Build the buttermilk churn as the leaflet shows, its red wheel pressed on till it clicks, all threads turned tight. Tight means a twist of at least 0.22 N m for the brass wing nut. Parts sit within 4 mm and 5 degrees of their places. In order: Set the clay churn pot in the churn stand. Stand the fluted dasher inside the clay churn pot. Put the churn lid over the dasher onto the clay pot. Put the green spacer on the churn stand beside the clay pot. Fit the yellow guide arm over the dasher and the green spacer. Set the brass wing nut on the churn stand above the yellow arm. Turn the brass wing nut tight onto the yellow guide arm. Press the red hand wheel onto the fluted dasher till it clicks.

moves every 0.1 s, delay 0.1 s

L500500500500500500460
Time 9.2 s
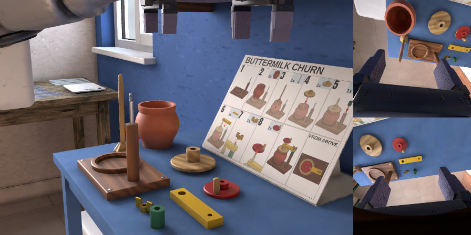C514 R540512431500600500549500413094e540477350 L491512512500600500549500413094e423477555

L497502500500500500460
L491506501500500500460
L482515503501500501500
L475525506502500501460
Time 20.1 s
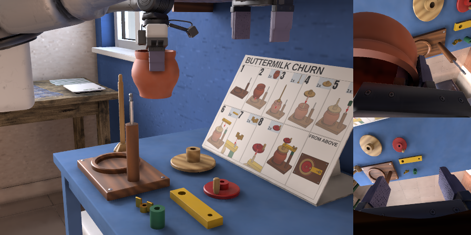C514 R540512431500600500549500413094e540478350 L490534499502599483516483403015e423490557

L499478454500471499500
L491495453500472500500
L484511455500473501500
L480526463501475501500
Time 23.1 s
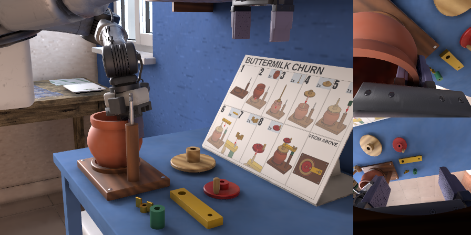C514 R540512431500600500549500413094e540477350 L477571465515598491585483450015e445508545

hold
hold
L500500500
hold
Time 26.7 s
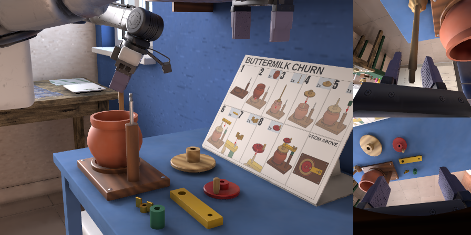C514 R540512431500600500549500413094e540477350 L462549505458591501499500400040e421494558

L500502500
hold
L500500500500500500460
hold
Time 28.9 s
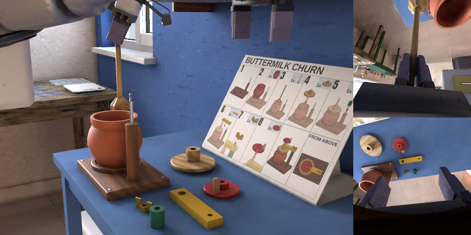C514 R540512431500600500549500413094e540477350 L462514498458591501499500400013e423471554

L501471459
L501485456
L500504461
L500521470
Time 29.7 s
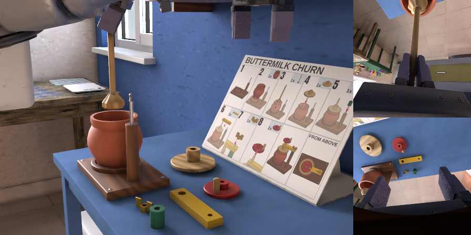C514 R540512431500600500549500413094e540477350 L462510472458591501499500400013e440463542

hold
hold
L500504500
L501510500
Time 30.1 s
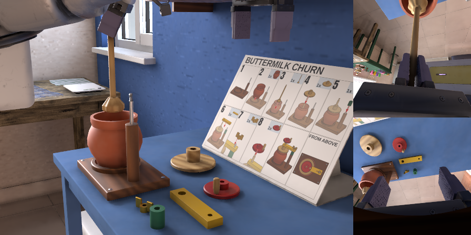C514 R540512431500600500549500413094e540477350 L462511472458591501499500400013e440464542

L501520500
L500529500e506513501
L499537500e507517502
L500541500e508522502
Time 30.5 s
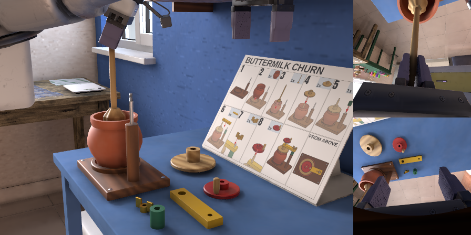C514 R540512431500600500549500413094e540477350 L462519472458591501499500400013e442468543

L500541500
L500537500
L500528500
L500521500
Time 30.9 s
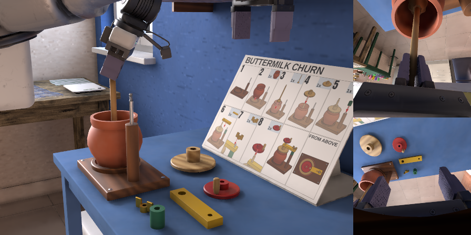C514 R540512431500600500549500413094e540477350 L462537472457591501499500400013e446478544

L501512500
L500506500
hold
hold
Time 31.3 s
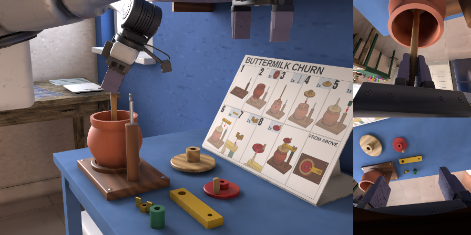C514 R540512431500600500549500413094e540477350 L462543472458591501499500400013e447482543

L500500500
hold
L500500500500500500527
hold
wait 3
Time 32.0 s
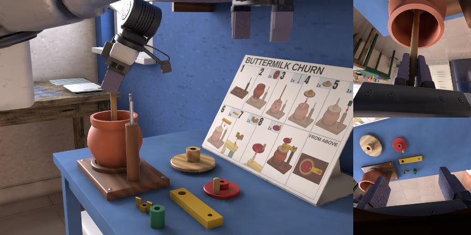C514 R540512431500600500549500413094e540477350 L462543472458591501499500400018e447482544

hold
hold
hold
L500499500
L500493500
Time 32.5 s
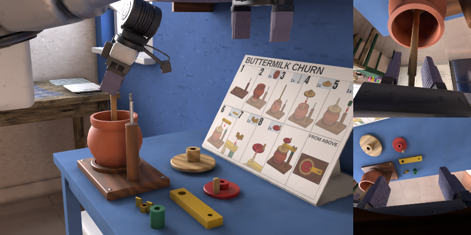C514 R540512431500600500549500413094e540477350 L462543472458591501499500400040e447482544

L500485500
L500474500
L502468501500500500516
L511474502
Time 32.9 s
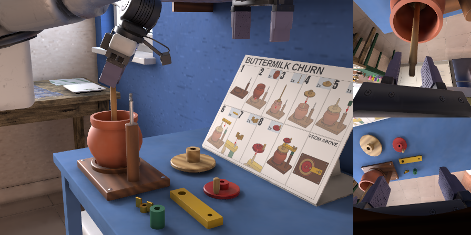C514 R540512431500600500549500413094e540477350 L462537472458591500499500400040e446478544

L522487504500501501500e506491493
L531505505500503501500
L537520506500504501500
L538529507500504502500
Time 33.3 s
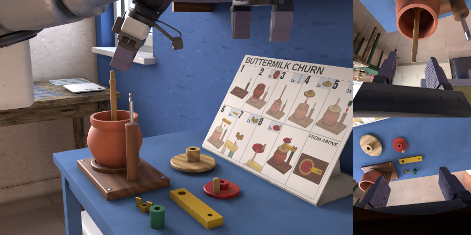C514 R540512431500600500549500413094e540477350 L471531474457590501497500400056e448475541

L538532507501505502500
L537534507501507502500
L537535507500508502500
L536536507500508502500e521520480
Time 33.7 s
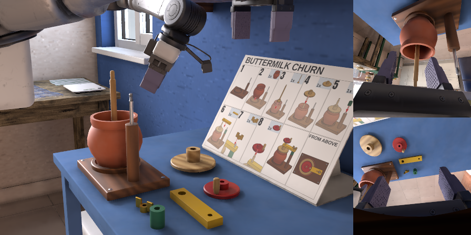C514 R540512431500600500549500413094e540477350 L488544477454589505489500401056e457485535

L535537507501508501500
L534538507501507501500
L532539506501506501500
L528539505500504501500
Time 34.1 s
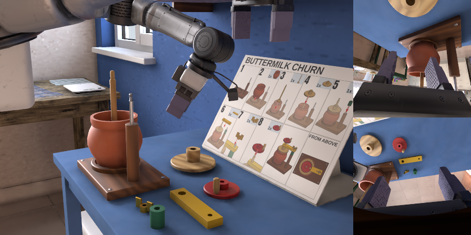C514 R540512431500600500549500413094e540477350 L503560480452587511478500402056e466495526

L523536504500503500500
L514528503
L506519501
L501510501e501502497
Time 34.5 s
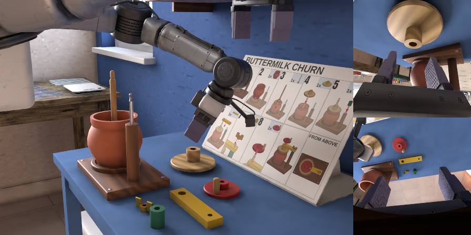C514 R540512431500600500549500413094e540477350 L513575482451586513474500404056e471505517

hold
hold
hold
L500505500
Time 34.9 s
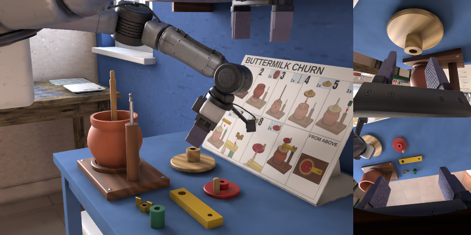C514 R540512431500600500549500413094e540477350 L513577482452587513474500404056e472506516

L500511500
L500518499
L500522499
L500520500
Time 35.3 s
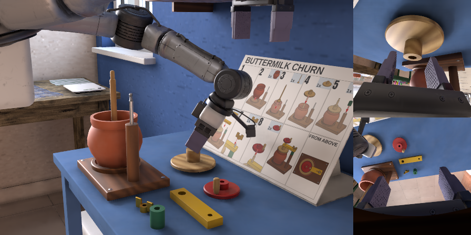C514 R540512431500600500549500413094e540477350 L513582482452587513474500404056e472509515

L500514501
L500507501
L500502500
hold
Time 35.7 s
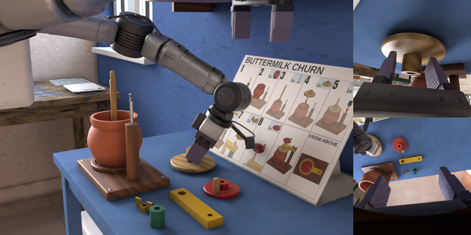C514 R540512431500600500549500413094e540477350 L513588482452587513474500404056e472513514

L500499500500500500465
hold
L500500500
hold
hold
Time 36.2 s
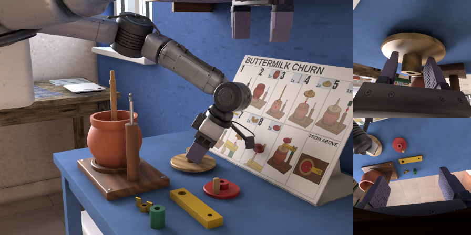C514 R540512431500600500549500413094e540477350 L513588482452587513474500404045e472513514

hold
hold
hold
L500493500
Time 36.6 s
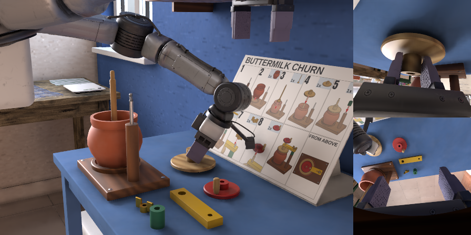C514 R540512431500600500549500413094e540477350 L513588482452587513474500404035e472513514

L499485499
L496473494e501481506
L492463488
L488457483
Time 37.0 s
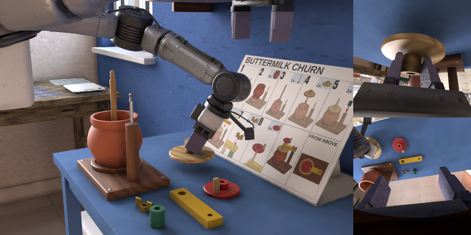C514 R540512431500600500549500413094e540477350 L512579480452587513474500404035e472509516

L484455481
L481454482500500501500e497471508
Re500499500 L479454484e496470507
L478454485e494473508
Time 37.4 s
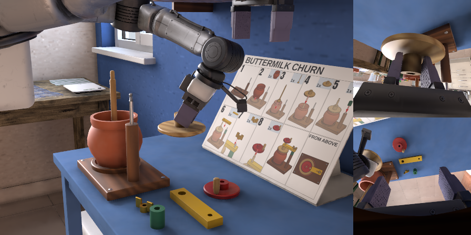C514 R540512431500600500549500413094e540477350 L505560472452587514473500404035e471497520

L477455487e492473509
L475454489e492472507
L474455491e490472508
L472456494e488473509
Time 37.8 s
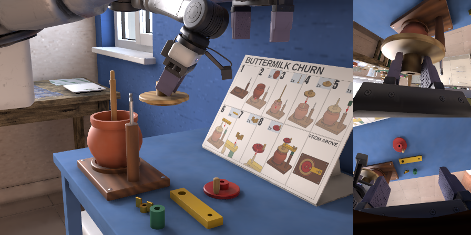C514 R540512431500600500549500413094e540477350 L494540467452587514473500404035e467484523

L471456497e485473511
L468458500e482473512
L466461504
L464469509
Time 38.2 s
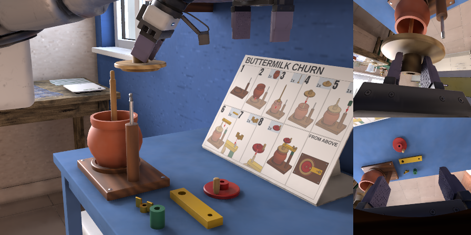C514 R540512431500600500549500413094e540477350 L480521466452587514473500404035e461472528

L465481513
L472501513
L481518511
L491521506
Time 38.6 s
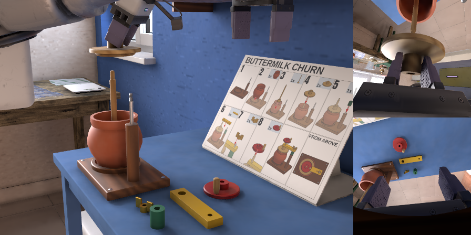C514 R540512431500600500549500413094e540477350 L467517471452587514473500404035e451467536

L497516502
L500509500
hold
hold
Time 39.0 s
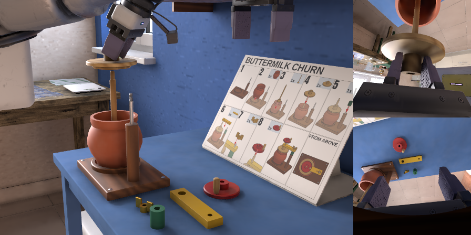C514 R540512431500600500549500413094e540477350 L465523472452586513473500404035e451472538

hold
L500502501
L500505501
L500511500
L501518500
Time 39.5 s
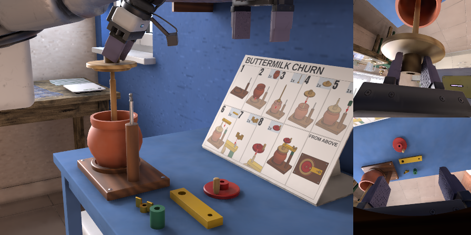C514 R540512431500600500549500413094e540477350 L465525472452586513474500404035e451473538

L500528500
L500535500
L500540500e506522500
L500543500e507523498
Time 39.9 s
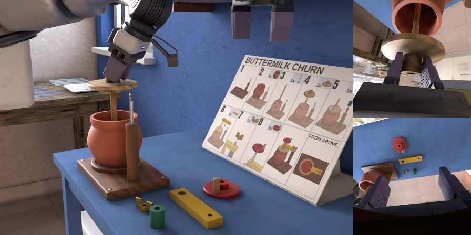C514 R540512431500600500549500413094e540477350 L466538472451586513474500404035e453480538

L500537499
L500527500
L500516500
L500508500
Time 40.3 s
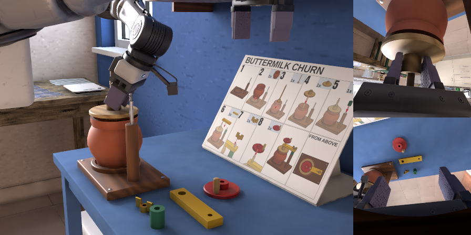C514 R540512431500600500549500413094e540477350 L465553472451586513474500404035e455489538

hold
hold
L500501500500500500521
hold
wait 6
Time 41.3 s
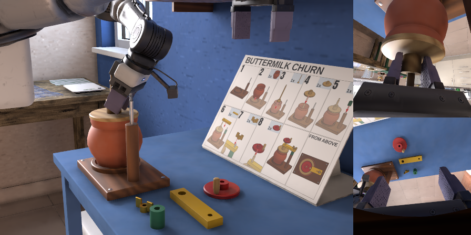C514 R540512431500600500549500413094e540477350 L465554472451586513474500404035e455491538

L500500500
hold
R499501500500500500460 L501499500
R495506498500499500460 L503494499
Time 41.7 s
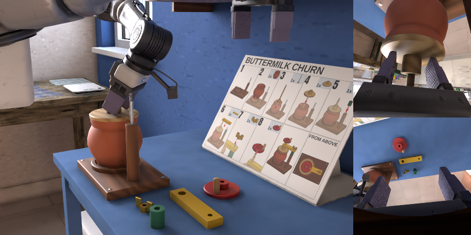C514 R540512431500600500549500413094e540477350 L465554472451586513474500404056e455491538

R490512495499498501460 L507487498
R482522491499496502500 L513476498500500499500
R474532488498494504465 L518465499499500497500
R469537486496491506500 L519459503499500495500
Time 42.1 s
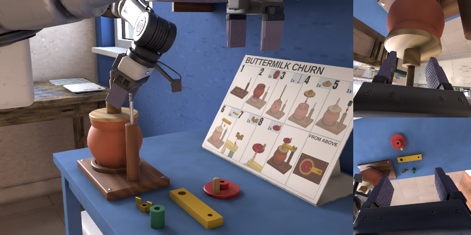C514 R535517429499600499552500415076e540480348 L469548472452587513473500404056e456487537

R468539484495488507500 L518457510499500494500
R468540484493484508500 L516457518498500491500
R468540484492481509500 L513459524497500489500e472475516
R467540484490480510500 L509462529496500487500e465480520
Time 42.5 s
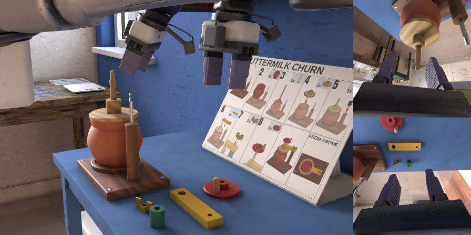C514 R522535422490599490567499426050e541488346 L477529476461592511473500404056e451476539

R468540483489479509500 L507464532496500486500e461486522
R470540483488479508500 L505466535496500485500e458490522
R471540484488481507500 L503468537496500486500e457493520
R472541485490484505500e501523522 L500471539497500488500
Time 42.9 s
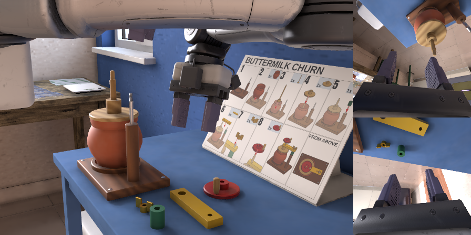C514 R508552415483594470587500450050e542498352 L480513489482598505474500404056e434469548

R473542486492487503500 L498473540498500490500
R476541487494490502500 L497475539499500493500
R480538489496493502500 L496479536499500495500
R488529493498496501500 L497486527
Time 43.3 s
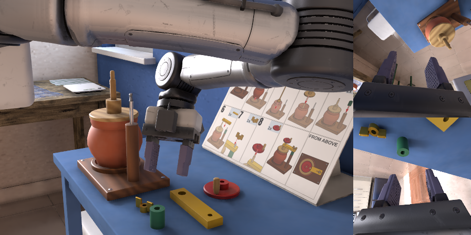C514 R496571408486588454595500470050e542510361 L480501507497600501474500404056e417468555

R495519497499498500500 L498492517500500499500
R499509499 L500496508500500499500
hold
hold
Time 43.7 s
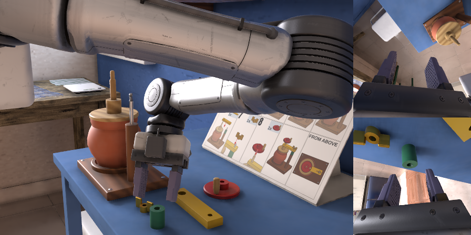C514 R492580406487587452596500474050e541517363 L479496515500600500473500404056e411469557

hold
hold
R501505501
R500511501
R499517500
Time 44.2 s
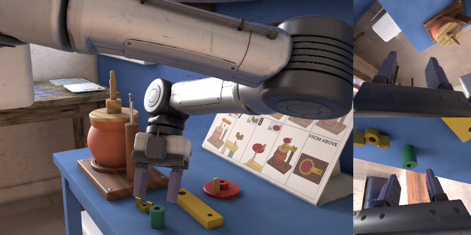C514 R493581407487587452596500473050e541517363 L479496515500600500473500404056e411469557

R500520500
R501518500
R500513500
R500506500
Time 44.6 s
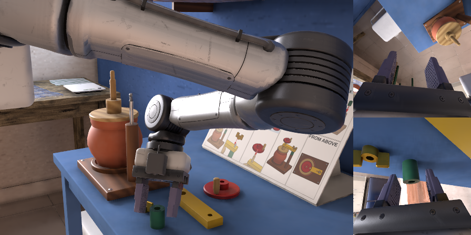C514 R493589407487587452596500473050e540521364 L479496515500600500473500404056e411469557

hold
R500500501
R500500501500500500463
hold
hold
